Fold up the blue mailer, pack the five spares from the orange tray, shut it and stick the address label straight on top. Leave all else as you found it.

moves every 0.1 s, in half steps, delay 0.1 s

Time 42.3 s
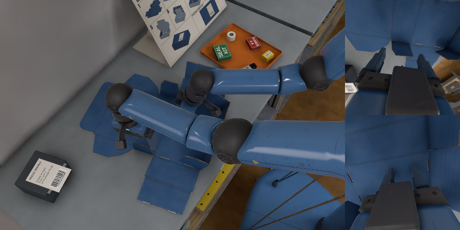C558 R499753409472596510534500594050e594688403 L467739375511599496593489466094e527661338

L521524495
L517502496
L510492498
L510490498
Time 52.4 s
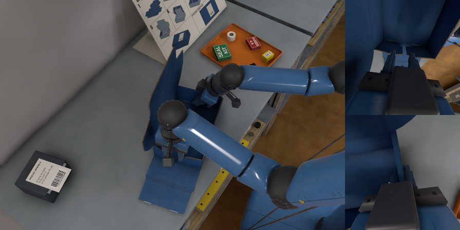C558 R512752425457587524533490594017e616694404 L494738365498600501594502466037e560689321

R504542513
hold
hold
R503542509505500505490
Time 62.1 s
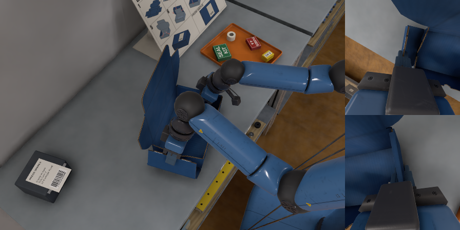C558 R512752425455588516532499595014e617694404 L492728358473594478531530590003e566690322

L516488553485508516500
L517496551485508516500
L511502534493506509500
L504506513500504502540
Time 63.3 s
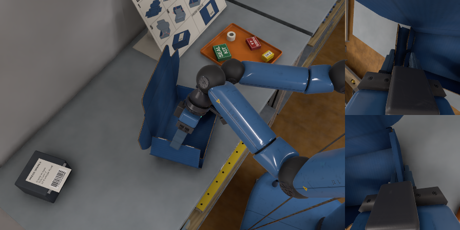C558 R512752425455588516532499595014e617694404 L496725369461586468530545584051e568690327

hold
L498498502
L504472501504500499500
L509448493509500495500
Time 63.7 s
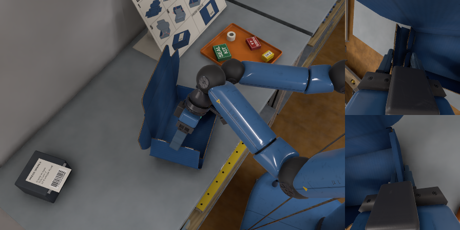C558 R512752425455588516532499595014e617694404 L497722369461587470531544585051e568690327

L490460462517500492500
L466488428524500489500
L457500413526500490500
L455502410526500490500
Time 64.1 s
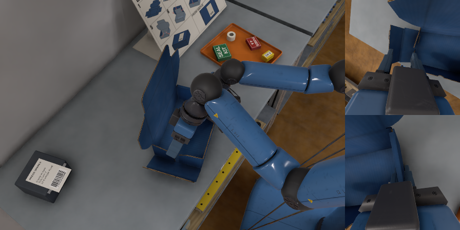C558 R512752426455588517533499595014e617694404 L492716355467593485533527591051e569692318

L457502413528500490500
L460510417526498490500
L466538432517498494500
L476566458509500497500
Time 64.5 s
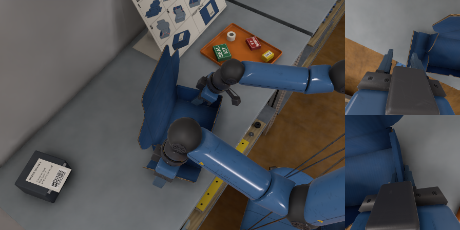C558 R512752426455588517533499595014e617694404 L484720337473596503534507594051e569693309

L497564508511500496500
L514548553519500495500
L523534574525500496500
L523524578529500494500
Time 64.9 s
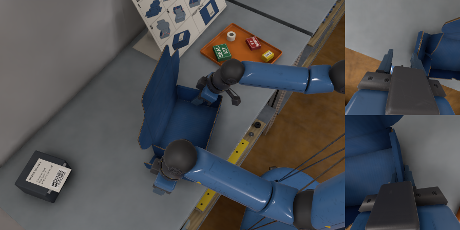C558 R512752426455588517533499595014e617694404 L487731346476595519534490594050e573694308

L519524578531500493500
L519532576529498494500
L519532576529498496500
L519528576529498498500
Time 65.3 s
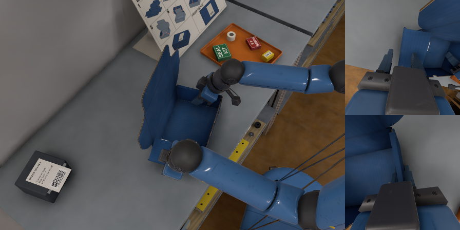C558 R512752426455588517533499595014e617694404 L492736361479590538532470590051e576694308

L514522569515498506500
L510524556498496514500
L503530535485496518500
L494536511476496523500
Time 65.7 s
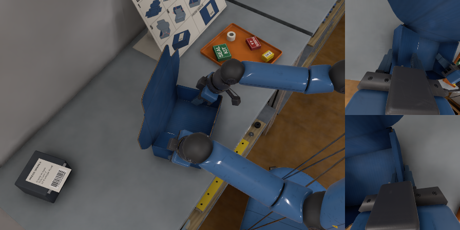C558 R512752426455588517533499594014e616694404 L494741372470587539533471590051e579695308

L490534499472498524500
L487530492470498524500
L485524482468498522500
L483520477471500518460
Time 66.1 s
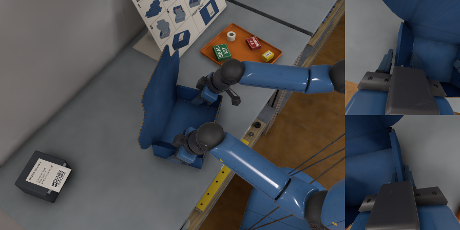C558 R512752426455588517533499594014e616694404 L493747370454587519534498594051e581695308

L486522484480500511460
L492528489489500504460
L495524493
hold
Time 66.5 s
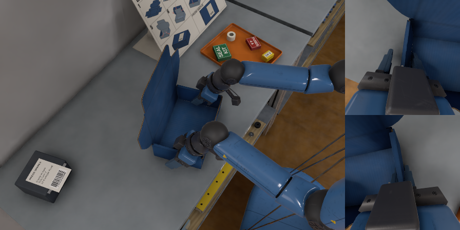C558 R512752426455588517533499594014e616694404 L492750368449585512534508594041e580695309

L495510495498500500469
L493508493498500502500
L492510489
L492516487495500503500
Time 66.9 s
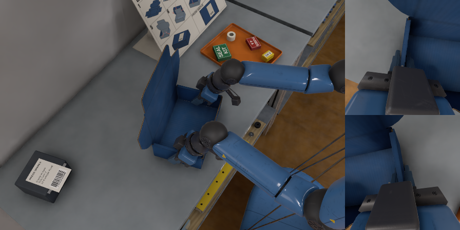C558 R512752426455588517533499594014e616694404 L492751368450586512534507594016e580695309

L492524485493500503494
L494532485
L494542483
L497550481495500503510
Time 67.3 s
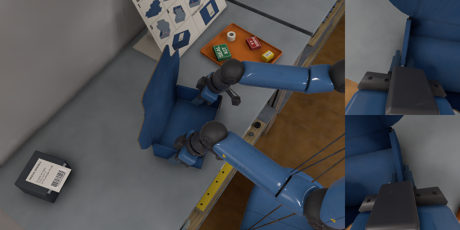C558 R512752426455588517533499594014e616694404 L492751368449586511534508594016e580694309

L497552481
hold
hold
hold
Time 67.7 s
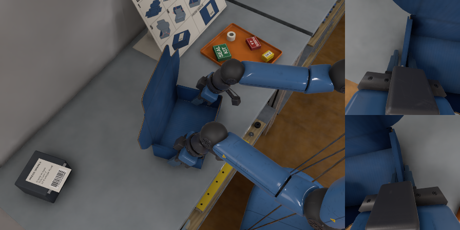C558 R512752426455588517533499594014e616694404 L492752368450586509533509594026e579694310

L496540485499504506492
hold
L496540485499502504500
hold
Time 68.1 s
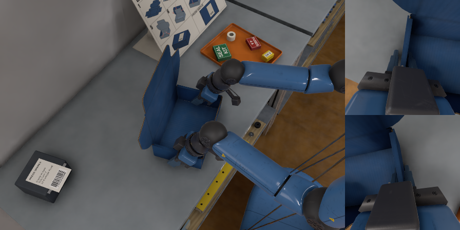C558 R512752426455588517533499594014e616694404 L492752368451587509533509594019e579695310

hold
hold
R497526504 L495522493499502504500
R493526503 L496508501500500500516
L493504503
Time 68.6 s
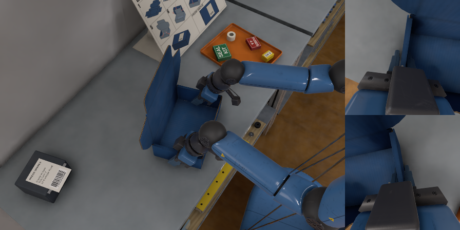C558 R512752426455588517533499594014e616695404 L492752368453588509534509594018e579695310

R493526503
hold
L498500502
L510466500
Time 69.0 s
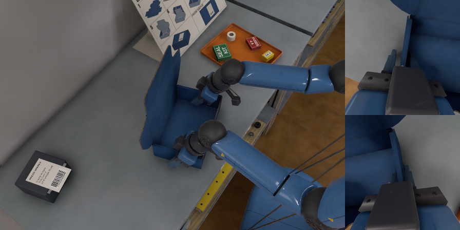C558 R512752425455588517533499595014e616694404 L492751368451587509534509594035e580695310

L519426497
L513412494502502502500
L500418490504506503465
L484442485511514508500
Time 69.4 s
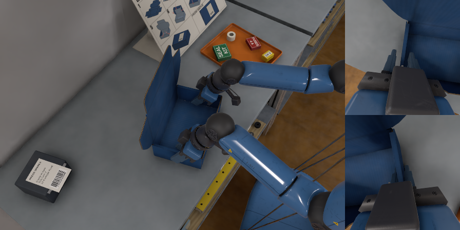C558 R512752425455588517533499595014e616694404 L496733366450586511535508593035e583695307

L475464480516522515500
L469474477518524517500
L467476475518524517500
L466478473517526519500
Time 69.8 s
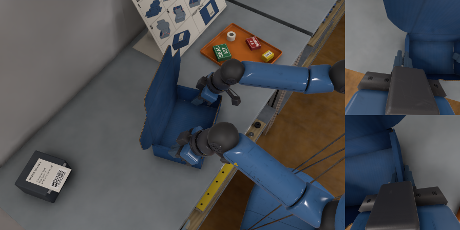C558 R512752425455588517533499595014e616694404 L491726360444576532551502586000e590695301

L466478473517526519500
L465478475517524519500
L465478475517524519500
L465480477518524517500
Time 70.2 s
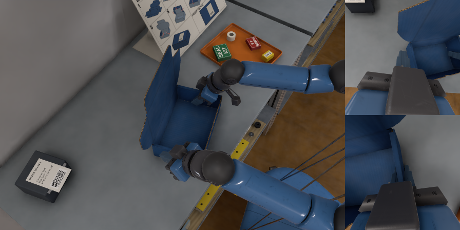C558 R512752425455588517533499595014e616694404 L485720355441564550565500576000e593695301

L460480484518524517500
L443484500512518514500
L429488518507510507500
L432492536
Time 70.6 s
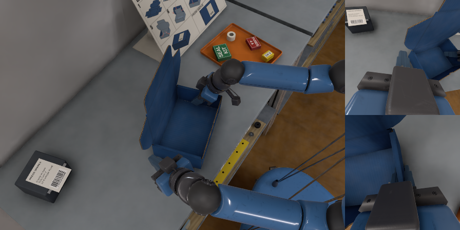C558 R512752425455588517533499595014e616694404 L473715353444550566576500565000e584695303

L446496549500502500500
L483500546
L515502533
L536504518500498500500
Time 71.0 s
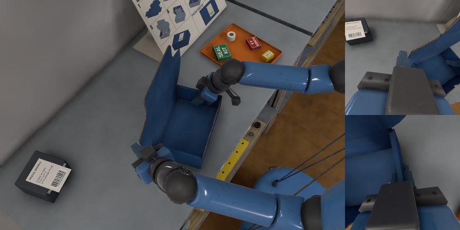C558 R512752426455588517533499594014e616694404 L469714361444550566576500564000e578695305

L547506509500498500500
L556512519502492500500
L558516531504488503500
R494526499501500504500 L552518544505484505500
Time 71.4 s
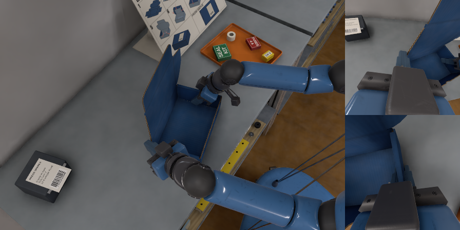C558 R511752426455588518534499594014e616694404 L479714364440548564573500568000e591695301

L540516555507480507500
L523516564509480509500
L506518568509480509500
L489514571507480507500
